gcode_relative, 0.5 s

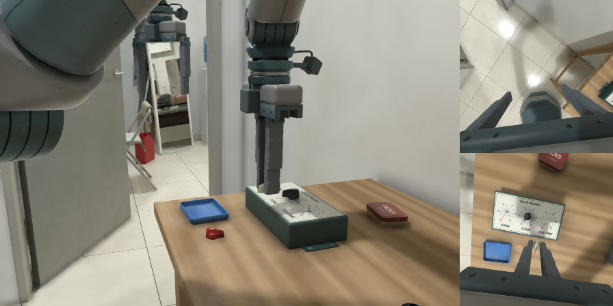R 395 -433 873, -1 0 -100, -68 -74 1, 19. L 651 -33 1003, 0 0 -100, 0 -100 0, 128. Camera -189 -660 1074, 87 44 -23, 45 -89 0

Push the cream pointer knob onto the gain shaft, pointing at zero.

T1 G91 G1 X67.8 Y12.9 Z0.7 A-0.3 B-0.1 C-19.6 S0.0
